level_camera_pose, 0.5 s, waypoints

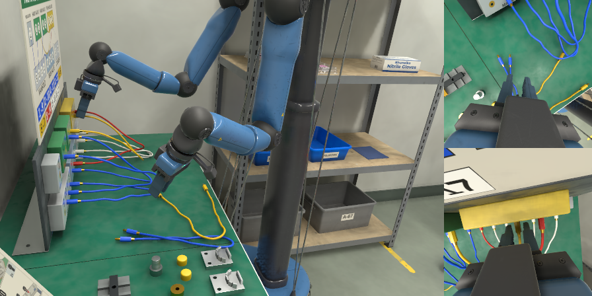R -470 427 1234, -33 94 -10, -29 0 96, 24. L -128 467 809, -41 89 20, 44 0 90, 24. Base. Camera 613, 3 39 92, 100 -7 0
R383607558467594490471500596024 L468617452459589520544500590024 B500500500

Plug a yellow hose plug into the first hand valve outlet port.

R384604559 L468617455459589520545500589024
